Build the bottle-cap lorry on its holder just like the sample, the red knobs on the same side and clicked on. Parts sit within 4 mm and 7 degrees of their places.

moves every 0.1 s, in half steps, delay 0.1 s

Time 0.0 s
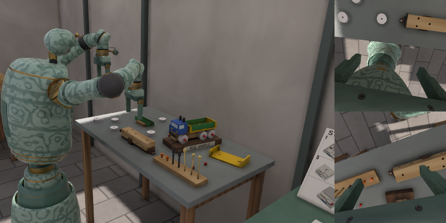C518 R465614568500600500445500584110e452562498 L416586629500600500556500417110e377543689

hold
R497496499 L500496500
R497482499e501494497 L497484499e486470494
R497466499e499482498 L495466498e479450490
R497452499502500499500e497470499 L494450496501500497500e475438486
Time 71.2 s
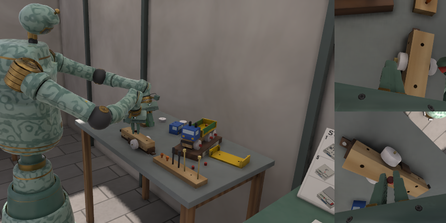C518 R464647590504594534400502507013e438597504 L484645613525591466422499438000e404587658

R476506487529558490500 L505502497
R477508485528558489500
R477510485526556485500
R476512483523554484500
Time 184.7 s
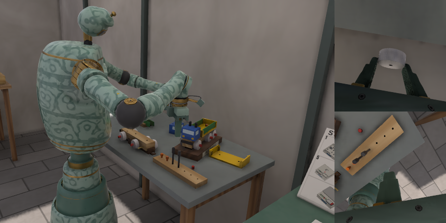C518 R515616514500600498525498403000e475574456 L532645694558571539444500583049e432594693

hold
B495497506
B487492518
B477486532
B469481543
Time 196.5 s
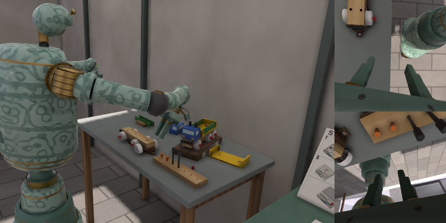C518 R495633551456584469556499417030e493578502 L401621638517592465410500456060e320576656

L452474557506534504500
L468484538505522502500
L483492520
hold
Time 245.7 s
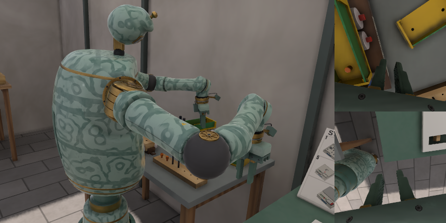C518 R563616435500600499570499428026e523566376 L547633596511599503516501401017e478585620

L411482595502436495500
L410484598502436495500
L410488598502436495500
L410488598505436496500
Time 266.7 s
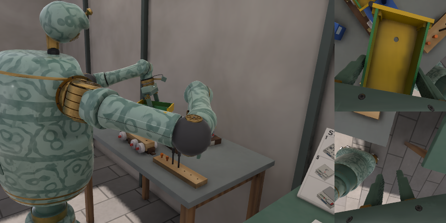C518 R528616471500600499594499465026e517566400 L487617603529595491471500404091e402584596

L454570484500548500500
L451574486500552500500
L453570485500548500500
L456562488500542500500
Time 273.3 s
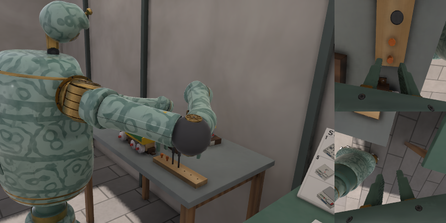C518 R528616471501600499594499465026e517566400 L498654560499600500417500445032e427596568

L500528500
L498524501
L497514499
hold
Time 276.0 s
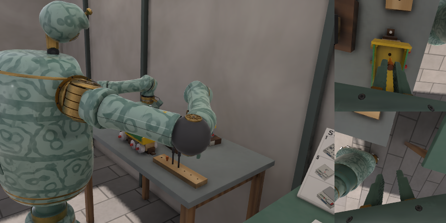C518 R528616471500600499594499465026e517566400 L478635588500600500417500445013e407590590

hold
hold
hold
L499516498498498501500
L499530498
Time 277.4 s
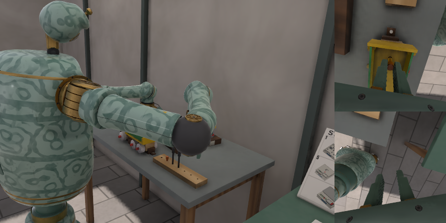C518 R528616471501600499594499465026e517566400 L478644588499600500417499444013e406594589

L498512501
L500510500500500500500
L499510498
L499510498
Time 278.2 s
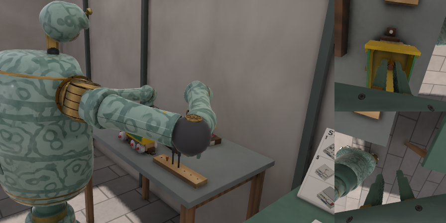C518 R528616471501600499594499465026e517566400 L478648589499600500417499444013e406596588

L497512499
L500512500
L500512500
L500510500
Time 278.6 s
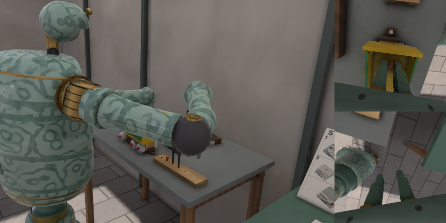C518 R528616471501600499594499465026e517566400 L477650589499600500417499444013e406597587

L499510498
L499508498
hold
hold
L500504500500500500513
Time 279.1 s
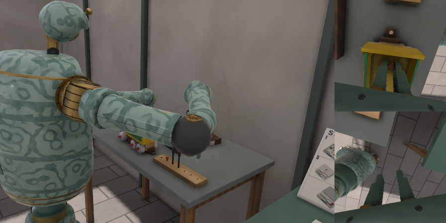C518 R528616471501600499594499465026e517566400 L477651589499600500417499444013e406597587

hold
hold
hold
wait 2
L497482499
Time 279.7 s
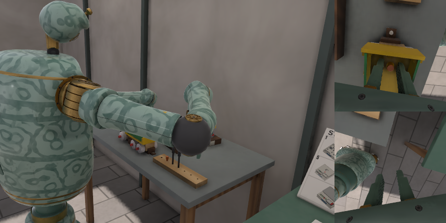C518 R528616471501600499594499465026e517566400 L478652588499600500417499444026e406598586

L498462496
L512444483496500497500
L526442463493500495503
L549456431487500491500
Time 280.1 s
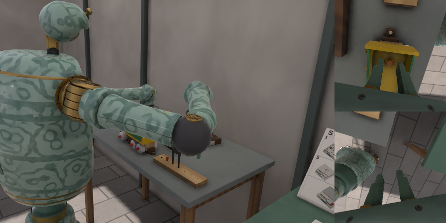C518 R528616471501600499594499465026e517566400 L478645587500600499417499444026e407595588

L566480407481500489500
L577494398478500486500e554514451
L577500398477500485504e551518446
L568512407480500486500
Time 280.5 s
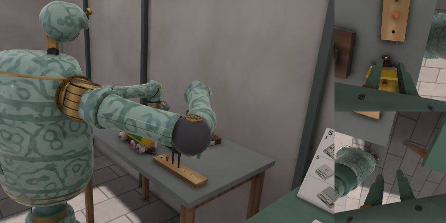C518 R528616471501600499594499465026e517566400 L491639571507599487417499444029e416594582

L558522418485500487500
L542528439489500492500
L528524462493500495500
L513514485
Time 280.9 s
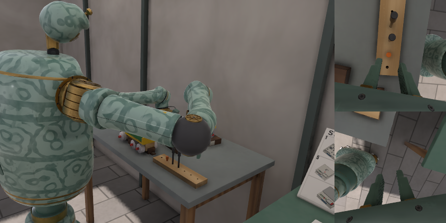C518 R528616471501600499594499465026e517566400 L504642554515596476417499444033e424597572

hold
L498502501
hold
L500504500
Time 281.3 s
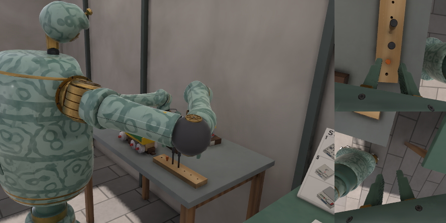C518 R528616471501600499594499465026e517566400 L505644552516595475417499444033e425597570

L500518500
L499532498
L497544499499500498500
L498548501
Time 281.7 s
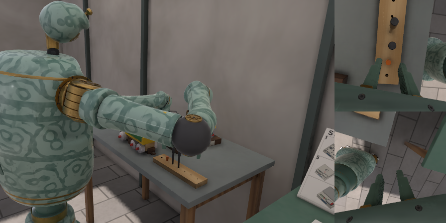C518 R528616471501600499594499465026e517566400 L505647552516595475417499444033e425599569

L498542501
L500534500
L500528500
L500524500
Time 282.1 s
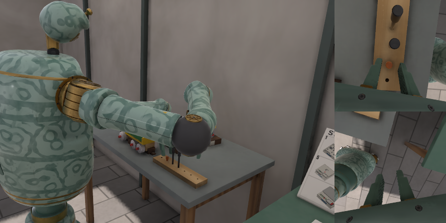C518 R528616471501600499594499465026e517566400 L505656552517595474417499444033e424602567

L498516501
hold
hold
hold
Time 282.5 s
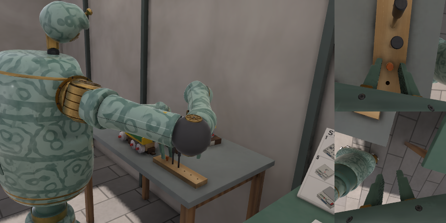C518 R528616471501600499594499465026e517566400 L505659552517595474417500444033e424603566

L499500498500500500467
hold
hold
L500502500
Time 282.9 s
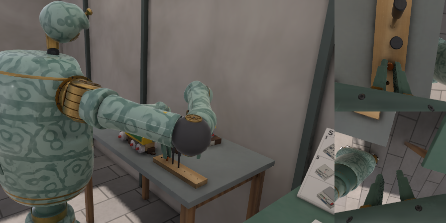C518 R528616471501600499594499465026e517566400 L505659552517595474417499444013e424603566

hold
hold
L500484500
L498466501
L495456504
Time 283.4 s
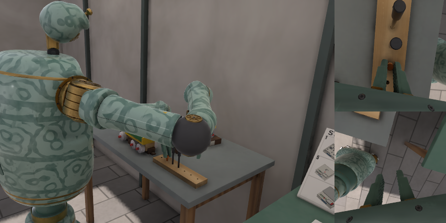C518 R528616471500600499594499465026e517566400 L505657552517595474417500444013e424602566

L488454512
L474450533
L457448557
L441448576
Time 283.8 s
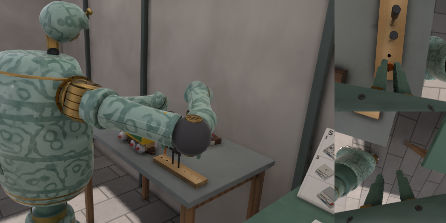C518 R528616470500600499594499465026e517566400 L502646557517595475417500444013e422600572

L435448585
L431450590
L430454593
L429460595
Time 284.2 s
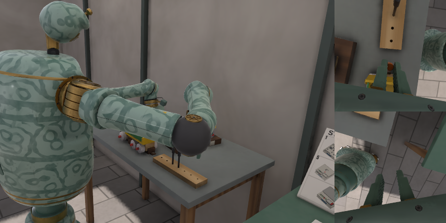C518 R528616471500600499594499465026e517566400 L488636574517595475417500444013e410597585

L427468596
L423478598
L425490597
L432512589500500500500
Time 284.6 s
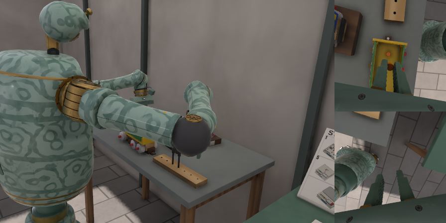C518 R528616471500600499594499465026e517566400 L473629594517595474417500444013e396592595

L442530577
L459536553e472516498
L476532532
L490520512
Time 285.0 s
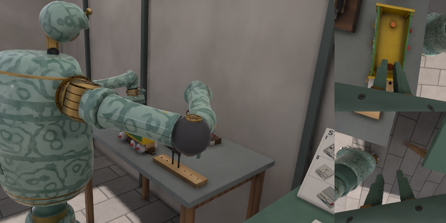C518 R528616471501600499594499465026e517566400 L462634608517595474417500445013e386593597

hold
hold
L500516500
L500532500503500501500
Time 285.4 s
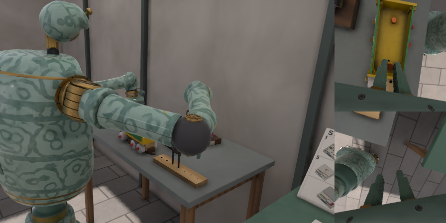C518 R528616471501600499594499465026e517566400 L461636609517595474417500444013e385594597

L500536500
L499530498
L499518498
hold
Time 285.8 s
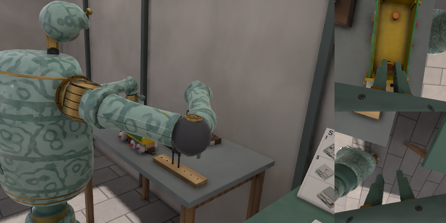C518 R528616471501600499594499465026e517566400 L461643608516595475417500444013e386597595

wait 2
L500504500
L500508500
L501510497502500499500
L501510497
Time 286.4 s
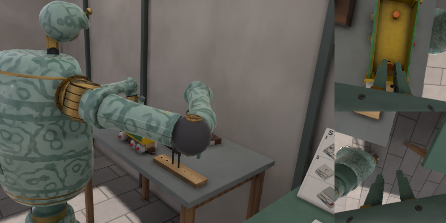C518 R528616471501600499594499465026e517566400 L461643609516596475417500445013e386597595

L500510500
L499512503
L500512500
L500512500
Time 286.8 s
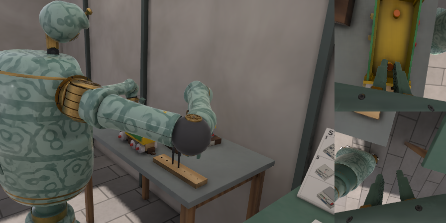C518 R528616471501600499594499465026e517566400 L462646609517596476417501445013e386598594

L500512500
L498514501
L498514501
L499512498
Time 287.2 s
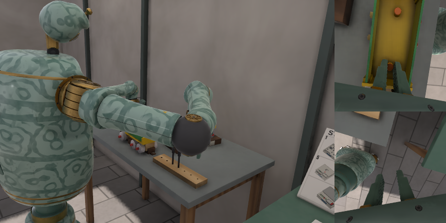C518 R528616471501600499594499465026e517566400 L462648609517596476417501444013e386599594

L499512498
L499512498
L500510500
hold
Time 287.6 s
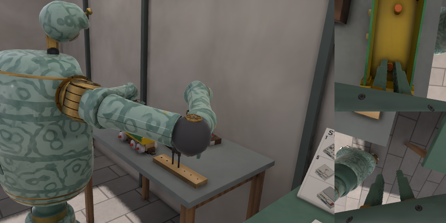C518 R528616471501600499594499465026e517566400 L462650609517596476417501444013e386600593

L500502500
hold
hold
hold
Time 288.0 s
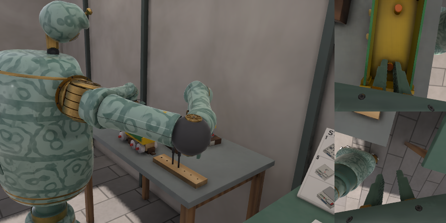C518 R528616471501600499594499465026e517566400 L462650609517596476417501444013e386600593

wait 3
L497502499500500500513
hold
hold
L500500500
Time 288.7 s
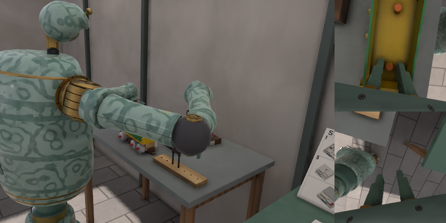C518 R528616471501600499594499465026e517566400 L461650609517596476417501444026e386600593

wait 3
L500480500
L500456500
L500426500
L497406499
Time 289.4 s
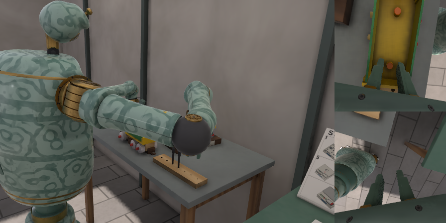C518 R528616471501600499594499465026e517566400 L462646609517596476417501445026e386598594

L498396501
L500400500
L500424500
L499448498
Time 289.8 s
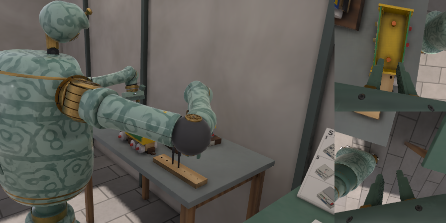C518 R528616471501600499594499465026e517566400 L461626609517596477417501444026e385589599

L499476498
hold
hold
hold
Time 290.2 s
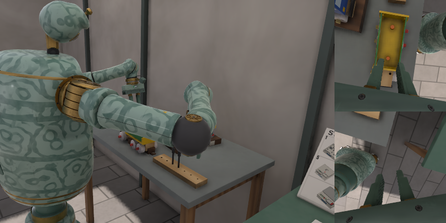C518 R528616471501600499594499465026e517566400 L462619609517596476417501444026e386585601

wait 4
B501500499
L500500500 B503500497
B506500493
B509499489
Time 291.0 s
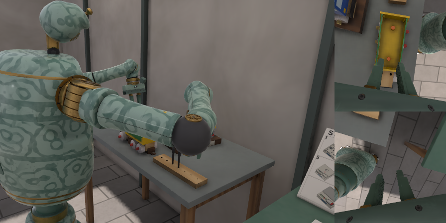C518 R529616470501600499593499464026e517566400 L463619609517596476417501445026e387585601

B512499486
B515499482
L500502500 B517498479
B520498476
